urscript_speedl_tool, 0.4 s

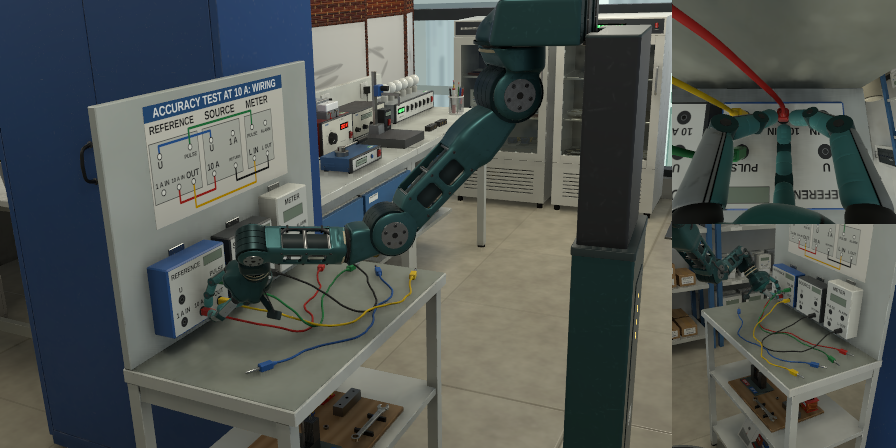R -285 650 1521, -67 64 36, -70 -39 -60, 14, tips 0 -17 151, 14 8 150, -11 7 155. Base. Camera 1535, -1 30 95, 100 5 0

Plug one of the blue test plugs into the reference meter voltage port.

speedl(in_tool([-0.013, 0.016, -0.156, -0.35, 0.27, -0.28]), a=5)
rq_move(206)
set_thumb([0.000, -0.010, 0.001])
set_index([0.011, 0.005, 0.004])
set_middle([-0.019, 0.013, -0.006])
set_base([0.000, 0.000, 0.000])
